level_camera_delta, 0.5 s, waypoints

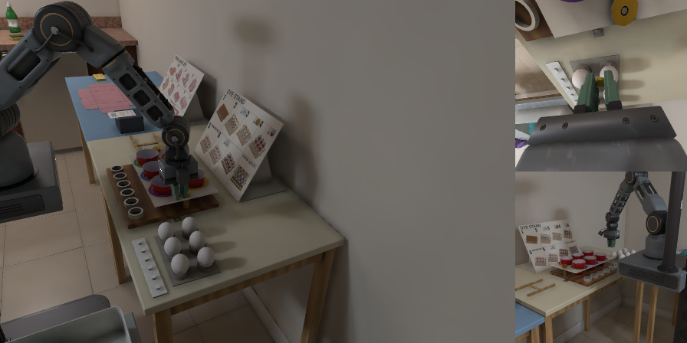R -187 582 883, 0 100 -1, 88 0 48, 13. Base. Camera 705, 3 49 87, 100 -6 0

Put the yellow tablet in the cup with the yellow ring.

R514508662501500500498 B500500500
